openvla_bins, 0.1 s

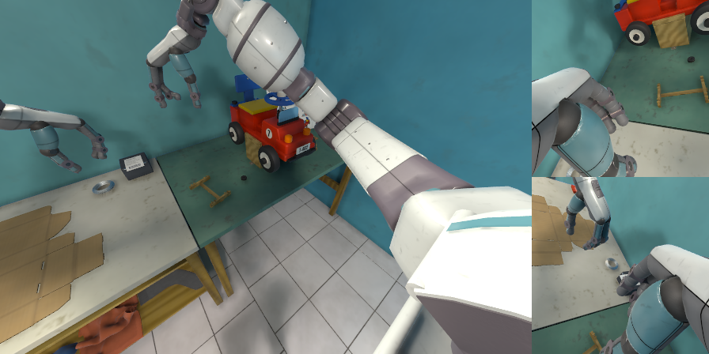R -246 -219 506, 0 76 65, -99 -9 10, 60, tips 21 10 155, 30 108 157, 7 72 140. L -503 -50 497, 4 76 65, -24 64 -74, 45, tips 21 -25 153, 34 -90 155, 9 -90 155. Base. Head -36 41. Camera 1414, 0 -75 -66

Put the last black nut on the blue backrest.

128 128 128 128 128 128 177 128 125 127 127 130 127 128 128 123 128 128 128 128 128 128 96 128 128 128 128 128 128 128 128 128 128 128 128 128 128
